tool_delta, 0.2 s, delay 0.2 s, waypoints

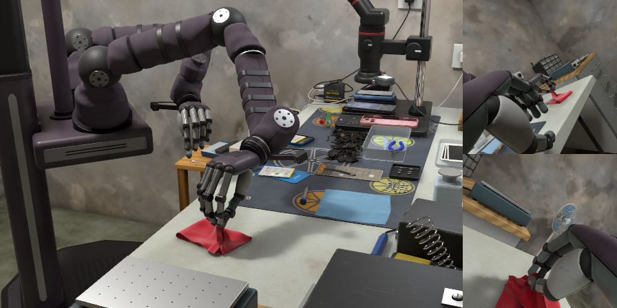R -35 510 1038, -32 84 -44, -58 -54 -61, 0, tips 15 35 140, 21 47 142, 4 46 141, -13 42 136, -28 45 121. L -117 490 1392, 7 74 -67, -18 67 72, 30, tips 15 -20 140, 21 -65 141, 4 -65 141, -13 -65 136, -27 -68 121. Camera 564, -1 34 94, 100 3 0

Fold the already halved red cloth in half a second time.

R501491501500499500500t502520493i498488494m500494497r500500500 L500500500t500499500i500500500m500500500r500500500l500500500
